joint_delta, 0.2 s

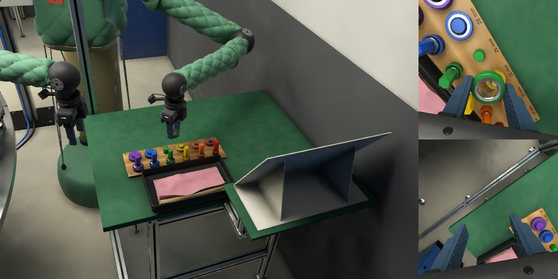R joints 86 15 -90 90 86 -89 -8, 776 136 1012, 0 0 -100, -99 12 0, 59. L joints 25 68 -34 120 69 -94 101, 607 443 889, 0 0 -100, -88 48 0, 43. Torso joints 725. Base. Camera 1693 437 1771, -76 10 -64, 7 99 7

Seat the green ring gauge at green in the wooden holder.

R500500500500500500501500 L511470487496480487512490 B500500500
